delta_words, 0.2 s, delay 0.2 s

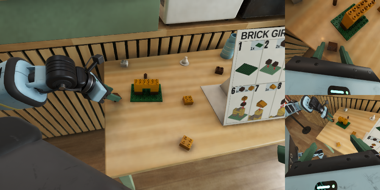R 204 161 93, -64 57 51, 63 1 78, 110. L -114 406 350, 46 81 36, 61 0 -79, 48. Base. Camera 436, 0 76 65, 100 0 0

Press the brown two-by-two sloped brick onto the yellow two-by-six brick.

R right 0 L right 3 down 13 away 2 B500500500
